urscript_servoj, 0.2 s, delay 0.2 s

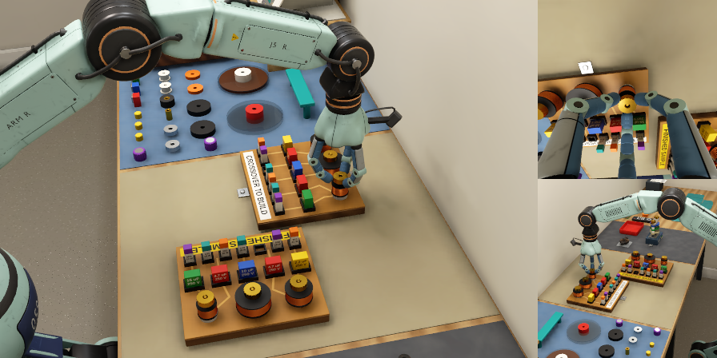R joints -4 44 56 -1 69 132, 622 42 69, -1 0 -100, -62 -79 1, 25, tips 0 -20 146, 17 10 146, -19 10 146. Torso joints 162. Base. Camera 334 -836 809, 14 77 -63, 98 -21 -5
servoj([-0.0662, 0.7626, 0.9850, -0.0131, 1.2090, 2.3067])
rq_move(210)
set_thumb([0.000, -0.020, 0.146])
set_index([0.017, 0.010, 0.146])
set_middle([-0.019, 0.010, 0.146])
set_torso([0.162])
set_base([0.000, 0.000, 0.0000])

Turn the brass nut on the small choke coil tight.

servoj([-0.0619, 0.7640, 0.9820, -0.0046, 1.2130, 1.4147])
rq_move(206)
set_thumb([0.000, -0.021, 0.146])
set_index([0.018, 0.011, 0.146])
set_middle([-0.020, 0.011, 0.146])
set_base([0.000, 0.000, -0.0001])
